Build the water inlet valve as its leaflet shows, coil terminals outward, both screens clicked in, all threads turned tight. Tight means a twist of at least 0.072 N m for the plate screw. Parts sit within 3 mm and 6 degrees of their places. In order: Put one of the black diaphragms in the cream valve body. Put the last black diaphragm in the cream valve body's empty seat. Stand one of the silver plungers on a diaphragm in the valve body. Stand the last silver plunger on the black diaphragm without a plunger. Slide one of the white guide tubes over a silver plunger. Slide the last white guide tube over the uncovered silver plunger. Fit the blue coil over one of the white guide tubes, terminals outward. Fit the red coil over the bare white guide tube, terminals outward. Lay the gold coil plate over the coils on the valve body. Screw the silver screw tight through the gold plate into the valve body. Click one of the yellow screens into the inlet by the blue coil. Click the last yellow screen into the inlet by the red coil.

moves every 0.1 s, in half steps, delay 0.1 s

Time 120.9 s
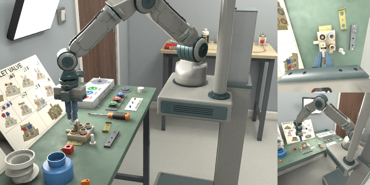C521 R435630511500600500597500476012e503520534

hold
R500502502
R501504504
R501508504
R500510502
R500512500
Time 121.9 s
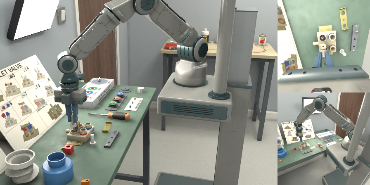C521 R434633511500600500597500476012e502521534

R500512500
R500512502
R500512502
R500512500
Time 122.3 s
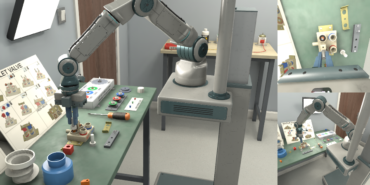C521 R434636511500600500597500476012e501522533

R502510500
R502508500
R500508500
R500512500
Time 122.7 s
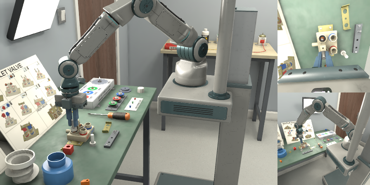C521 R435637511499600500597501476012e500523533

R500500500
hold
hold
hold
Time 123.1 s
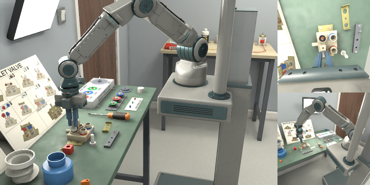C521 R434637511500600500597500476012e500523533

hold
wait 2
R500500502
R502502502
R502508502
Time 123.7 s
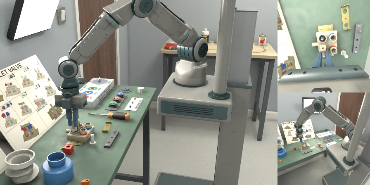C521 R435637511500600500597500476012e500523533

R500512500
R500516500
R500520500
hold
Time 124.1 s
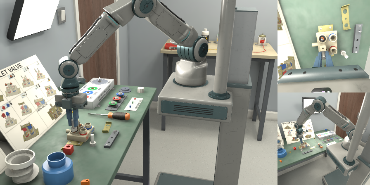C521 R435637511500600500597501476012e500523533

R498502500
hold
hold
hold
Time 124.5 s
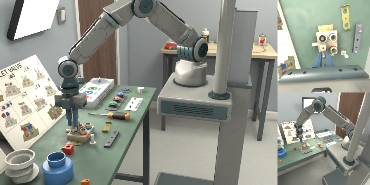C521 R434637511500600500597500476012e500523533

R500502500
hold
hold
hold
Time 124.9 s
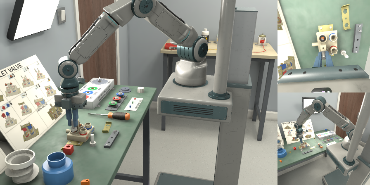C521 R434637511500600500597500476012e500523533

R502502500
hold
hold
R500506500
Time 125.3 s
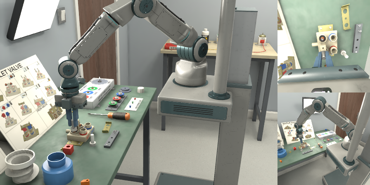C521 R434637511500600500597500476012e500523533

R500508500
R502512500
R502514500
R500500500
hold
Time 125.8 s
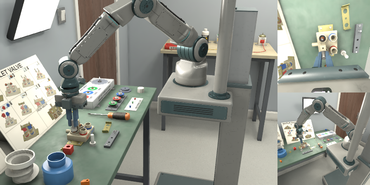C521 R435637511499600500597501476012e500523533

hold
hold
hold
hold
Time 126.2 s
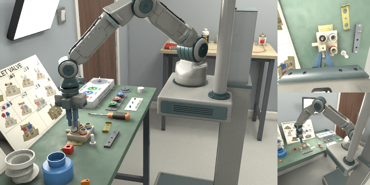C521 R434637511500600500597500476012e500523533

hold
R502502500
R502504500
R502508500
R502514500
R500518500
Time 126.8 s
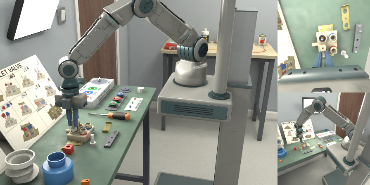C521 R435637511499600500597501476012e500523533

R500520500
R498502500500500500500
hold
hold
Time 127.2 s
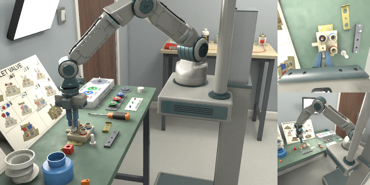C521 R435637511499600501597501476012e500523533

R500502500
hold
hold
hold
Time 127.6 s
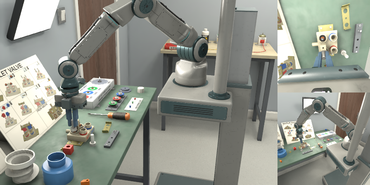C521 R434637511499600500597501476012e500523533

hold
R502502502
hold
hold
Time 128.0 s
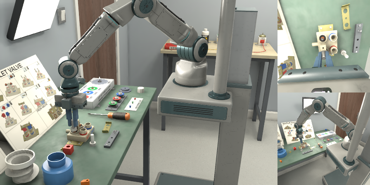C521 R434637511499600500597501476012e500523533

R500504502
R500506500
R502510500
R502514500
R500500500
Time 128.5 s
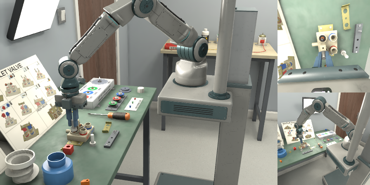C521 R434637511499600500597501476012e500523533

hold
hold
hold
hold
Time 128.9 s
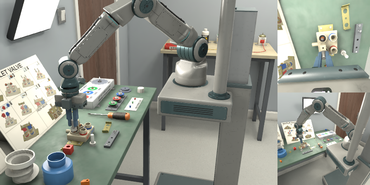C521 R434637511499600500597501476012e500523533

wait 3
R502502502
R502506502
R502510502
R500514500
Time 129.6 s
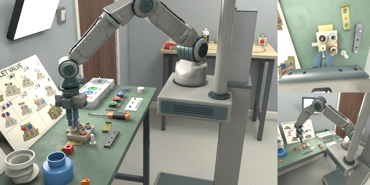C521 R435637511499600500597501476012e501523533

R500518500
R500520500
R498502500
hold
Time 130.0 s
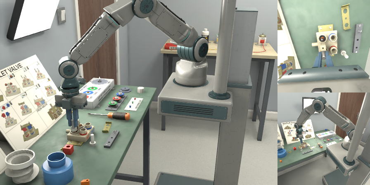C521 R435637511499600500597501476012e500523533

hold
R500502500
hold
hold
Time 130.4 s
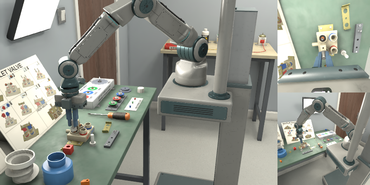C521 R434637511499600500597501476012e500523533

R500500500
R500496500
hold
hold
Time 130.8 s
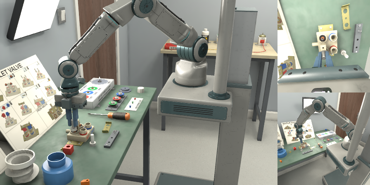C521 R434637511499600500597501476012e500523533

hold
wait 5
R502502502
R502506500
R502506500
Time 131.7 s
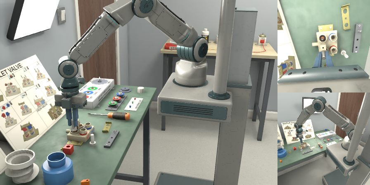C521 R434637511499600500597501476012e501523533

R500508500
R500512500
R500500500
hold
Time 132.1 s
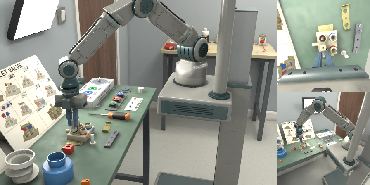C521 R435637511499600500597501476012e500523533

hold
hold
hold
hold
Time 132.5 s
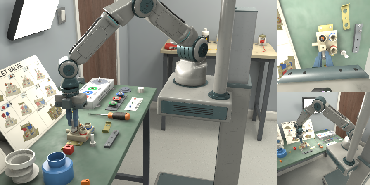C521 R435637511499600500597501476012e501523533

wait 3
R500504502
R500510502
R500514502
R500518502
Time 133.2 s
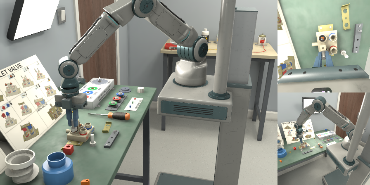C521 R435637511499600500597501476012e500523533

R500520502
R498502500
hold
hold
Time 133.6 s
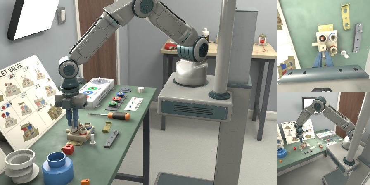C521 R434637511499600500597501476012e500523533

R500502500
R500502500
hold
hold
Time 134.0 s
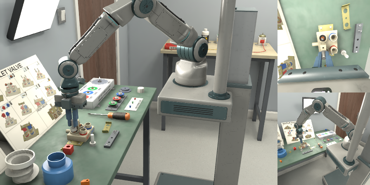C521 R434637511499600500597501476012e500523533

R500500500
R500498500
R500496500
hold
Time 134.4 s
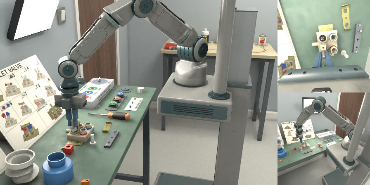C521 R434637511499600500597501476012e500523533

hold
hold
hold
R500500502
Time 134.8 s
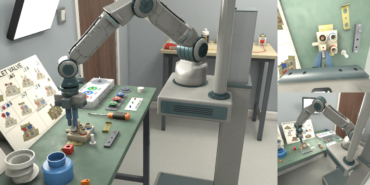C521 R434637511499600500597501476012e501523533

R503500504
R503502504
hold
R500504502
R500506500
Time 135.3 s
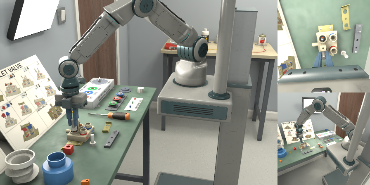C521 R435637511499600500597501476012e501523533

R502508500
R502508500
R500508500
hold
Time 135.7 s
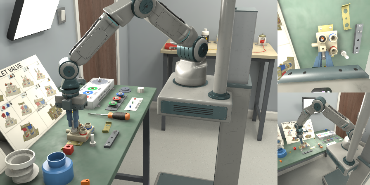C521 R435639511499600500597501476012e500524533

hold
R500500500
hold
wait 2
R500500500500500500515
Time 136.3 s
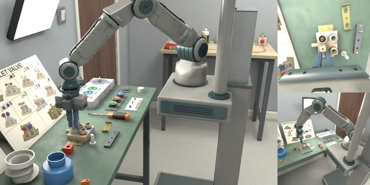C521 R435639511499600500597501476012e500524533

hold
hold
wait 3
R500482502
R500462502500498500500
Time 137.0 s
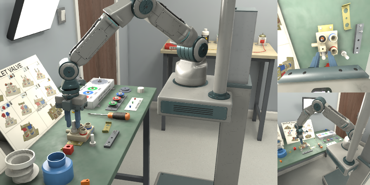C521 R435639511499600500597501476027e500524532

R502454500500486500500
R507460495500472500500
R517472490500452500500
R528480484498438500504
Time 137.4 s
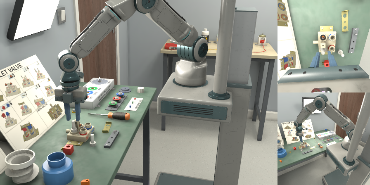C521 R435631511499600500599501488027e502519535

R541490476498426500500
R550498469500418500500
R552508467500414500500
R550512469500412500500
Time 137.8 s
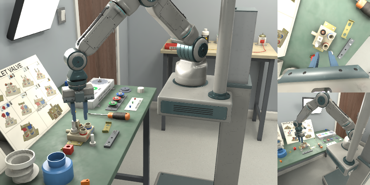C521 R444629506499600500592501540031e505515537

R541516476500414500500
R535518479500416500500
R528520484500426500500
R521520489500436500500
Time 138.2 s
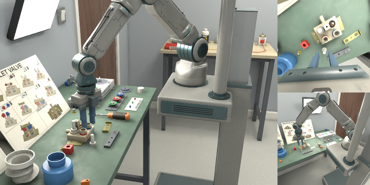C521 R452632500499600500554501584031e505514539

R511520492500454500500
R504518497500472500500
hold
hold
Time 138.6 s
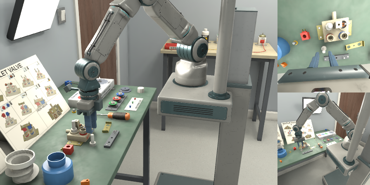C521 R454636499500600500527500596031e503515539

R502500500500500500500
hold
hold
hold
R500510500500500500491
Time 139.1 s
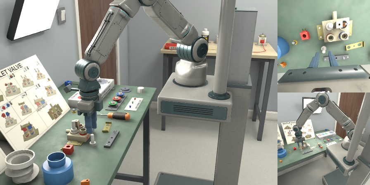C521 R454636499500600500527500596031e503515539

R502524500
R502532500
R500532500
R500530500
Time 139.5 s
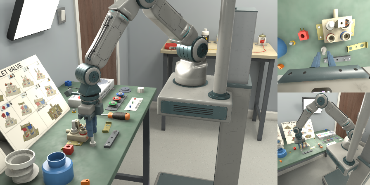C521 R454641499500600500527500596022e502517538

R500528500
R500522500
R500512500
R500506500
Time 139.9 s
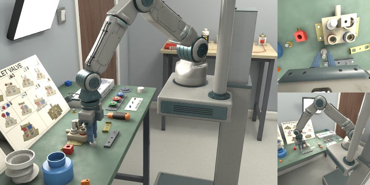C521 R454646499500600500527500596022e500521536

hold
hold
R500500500500500500478
hold
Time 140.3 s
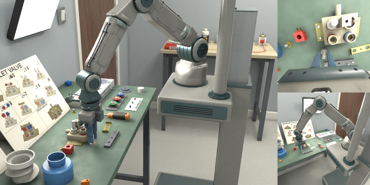C521 R454647499500600500527500596022e499521536

hold
hold
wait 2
R500476502
R498454502500498500500
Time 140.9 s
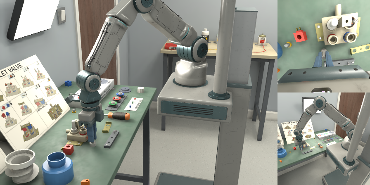C521 R454647499500600500527500596012e499521536

R497438506500484500500
R492438513500468500500
R481440527500448500500
R472444542500432500500
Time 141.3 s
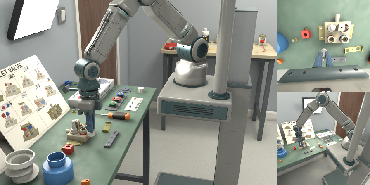C521 R453635500499600500513500599012e502515541

R463452556500420500500
R460460560500412500500
R458470562500408500500
R458478560500406500500
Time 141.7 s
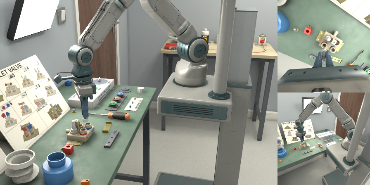C521 R446626511500600500458500591012e499511553

R461492556500410500500
R466506547500414500500
R476520534500424500500
R485528522500434500500
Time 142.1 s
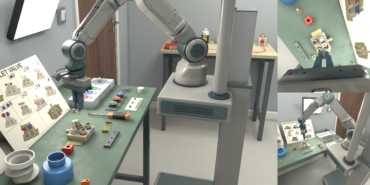C521 R439625522500600500413500550012e494511565

R493528511500456500500
R499524504500476500500
R502514500500490502500
hold
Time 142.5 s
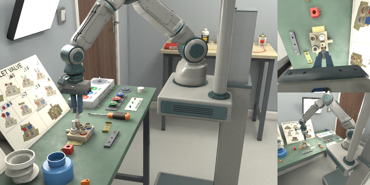C521 R437630524501600500403501524012e489515568

R500500500500500500500
hold
hold
hold
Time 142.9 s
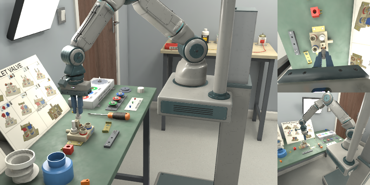C521 R437630524500600500403500524012e489515568

hold
R500502498
R502504498
R501508496
R500510498
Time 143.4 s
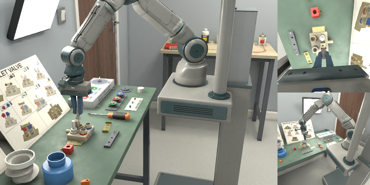C521 R438631524500600500403500524012e489515568

R500512500
R500512502
R502512502
R500512500
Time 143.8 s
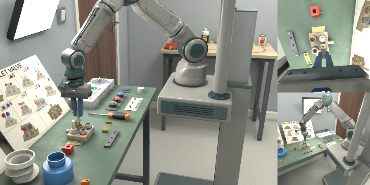C521 R438633523500600500403500524012e488517567

R500512500
R498512500
R500512500
R500512500
